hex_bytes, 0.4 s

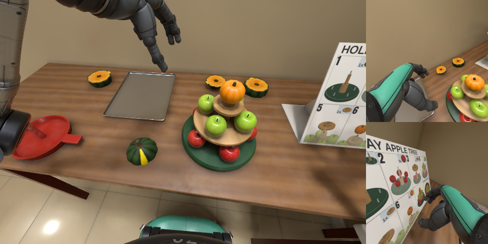R 524 292 213, 28 89 36, 95 -32 5, 48, tips 15 15 125, 24 78 125, 7 78 125, -10 40 66, -21 39 59. L -32 144 310, 37 93 10, -22 19 -96, 74, tips 15 -2 124, 24 -92 125, 6 -91 125, -10 -40 66, -21 -39 60. Base. Head 4 44. Camera 432, -1 78 62, 100 1 0

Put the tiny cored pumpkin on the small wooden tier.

done
